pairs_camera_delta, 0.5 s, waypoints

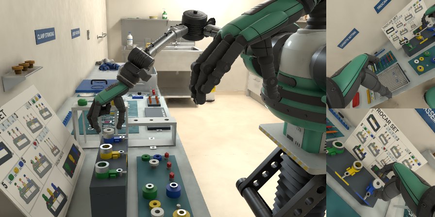R -164 54 813, -3 95 31, -93 8 -35, 46, tips 15 16 124, 24 77 125, 7 77 125, -10 40 64, -22 40 58. L 109 -24 405, -2 95 32, 99 -2 11, 96, tips 15 12 123, 21 -106 124, 4 -106 125, -13 -107 122, -28 -104 102. Base. Camera 483, 2 -95 -32

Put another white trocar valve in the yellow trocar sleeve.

R: position x=+63 y=-12 z=+14 rotation rx=+0.2 ry=-5.2 rz=-2.1 grip=+1 thumb thumb_x=+0 thumb_y=+0 thumb_z=+0 index index_x=+0 index_y=+0 index_z=+0 middle middle_x=+0 middle_y=+0 middle_z=+0 ring ring_x=+0 ring_y=+0 ring_z=+1 little little_x=+1 little_y=-1 little_z=+2 | L: position x=+0 y=+0 z=+0 | base forward=+0 left=+0 turn_left=+0.0
